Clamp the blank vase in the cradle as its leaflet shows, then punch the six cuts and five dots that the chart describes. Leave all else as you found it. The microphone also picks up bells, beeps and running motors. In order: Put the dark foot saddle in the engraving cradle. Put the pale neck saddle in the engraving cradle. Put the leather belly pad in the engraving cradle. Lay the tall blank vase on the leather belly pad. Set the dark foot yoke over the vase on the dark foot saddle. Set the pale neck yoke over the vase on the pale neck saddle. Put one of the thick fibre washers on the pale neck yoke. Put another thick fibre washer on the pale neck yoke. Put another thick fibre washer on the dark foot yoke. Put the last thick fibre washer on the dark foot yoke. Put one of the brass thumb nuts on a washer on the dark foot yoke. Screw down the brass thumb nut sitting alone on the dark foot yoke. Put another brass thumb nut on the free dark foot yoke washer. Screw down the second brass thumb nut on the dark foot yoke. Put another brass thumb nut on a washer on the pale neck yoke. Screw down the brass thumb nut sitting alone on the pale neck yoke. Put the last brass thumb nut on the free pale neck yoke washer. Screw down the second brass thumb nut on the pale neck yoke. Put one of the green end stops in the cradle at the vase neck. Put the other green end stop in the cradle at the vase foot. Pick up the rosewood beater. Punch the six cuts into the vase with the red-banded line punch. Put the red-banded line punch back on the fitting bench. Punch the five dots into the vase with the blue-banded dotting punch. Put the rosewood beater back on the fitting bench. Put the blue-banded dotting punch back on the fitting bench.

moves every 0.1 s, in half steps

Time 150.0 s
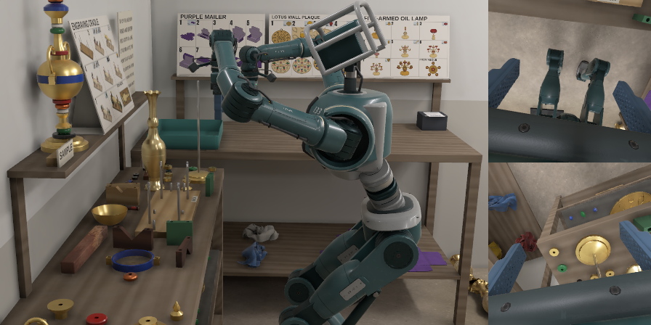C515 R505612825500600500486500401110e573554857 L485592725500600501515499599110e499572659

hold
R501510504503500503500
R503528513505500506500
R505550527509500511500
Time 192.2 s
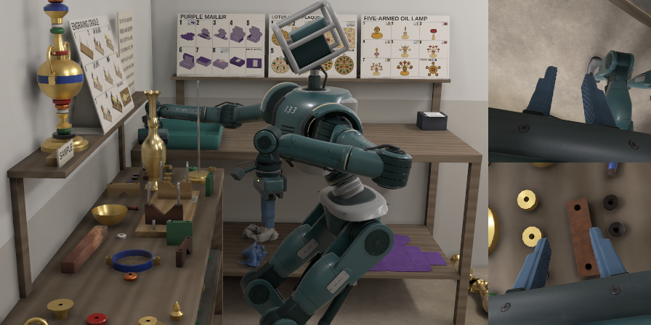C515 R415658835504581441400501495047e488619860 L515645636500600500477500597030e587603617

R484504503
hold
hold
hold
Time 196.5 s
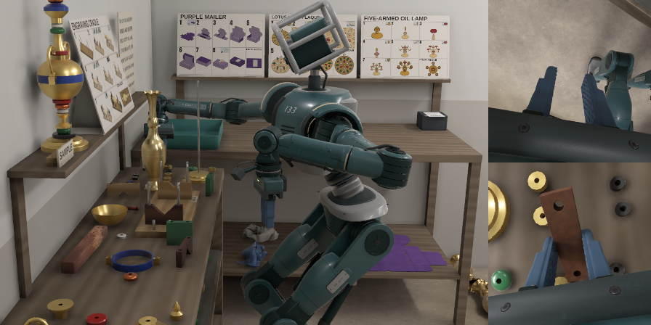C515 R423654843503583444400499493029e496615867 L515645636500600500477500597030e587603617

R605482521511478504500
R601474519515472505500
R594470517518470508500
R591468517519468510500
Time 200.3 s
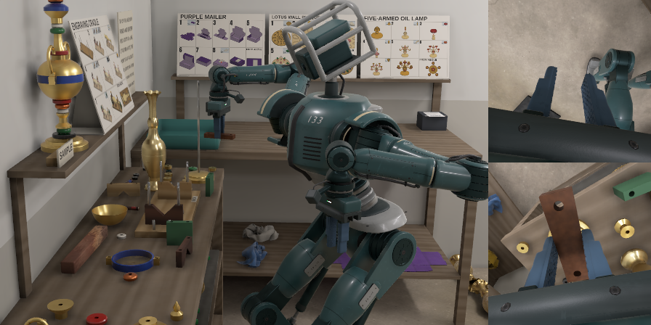C515 R479628810500600500470500405029e550576833 L555645596500600500453500588030e628603596

B501507508
B502504504
B503507509
B506515518
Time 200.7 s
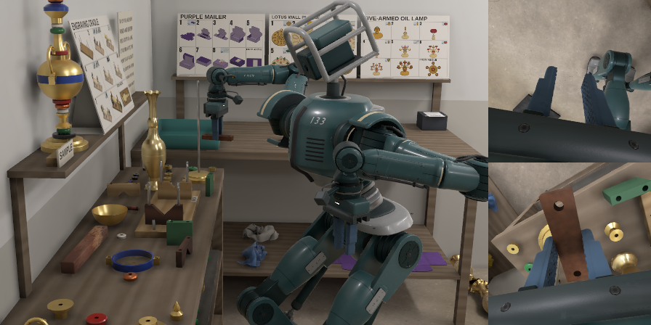C515 R477628805500600500473500404029e548576830 L558645593500600500451500587030e632603594

B508523526
R500498497 B510529532
B511533537
B512536540
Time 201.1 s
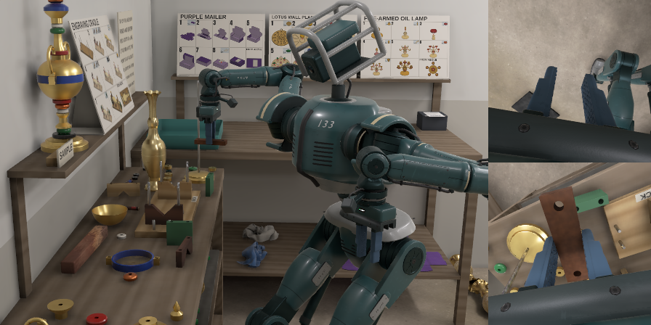C515 R471628785500600500481500402029e540576816 L571645581500600500443500582030e644603589

B512536541
B512535540
B511531536
B509528531
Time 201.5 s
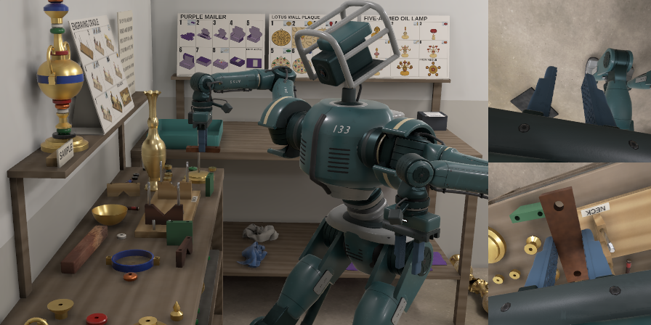C515 R467628758500600500492500400029e531576797 L589645567500600500434500575030e661603583

B507522525
B505515518
B503508510
hold
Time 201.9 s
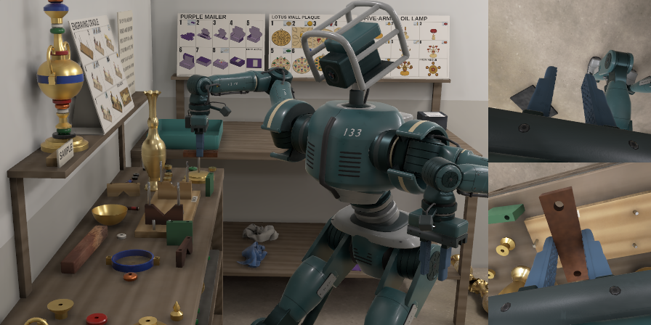C515 R466628745500600500498500400029e528576787 L599645561500600500430500572030e670603581

hold
hold
hold
hold
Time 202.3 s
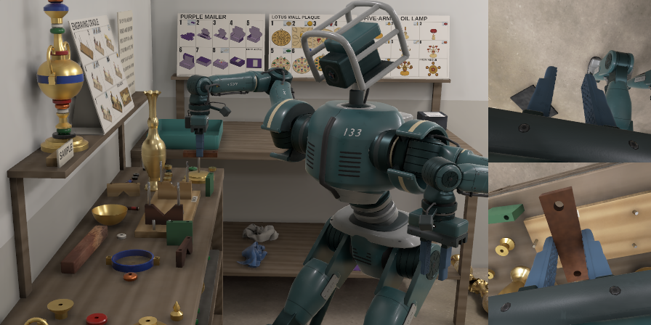C515 R466628745500600500498500400029e528576787 L599645561500600500430500572030e670603581

R495512491
R491528481
R487544469
R482554460
